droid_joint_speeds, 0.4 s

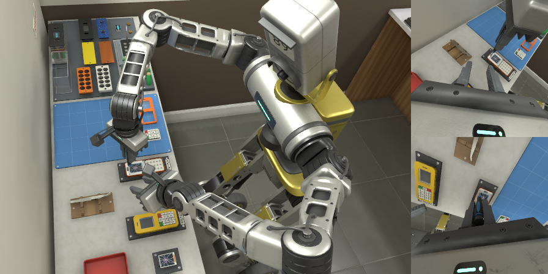R joints 102 24 -101 89 -78 84 -147, 467 -73 116, -1 1 -100, 51 -86 -1, 16. L joints 120 41 -132 118 -92 13 -163, 461 42 139, 37 -67 -64, -88 -48 0, 34. Torso joints 348. Base. Camera 572 534 1006, -30 -54 -78, -93 34 12

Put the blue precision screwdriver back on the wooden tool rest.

[0.11, -0.03, 0.03, -0.28, 0.32, 0.03, 1.50, 1.00, -0.16, 0.08, 0.08, -0.01, -0.40, -0.14, 0.25, 0.69, 0.002, 0.000, 0.000, 0.000]
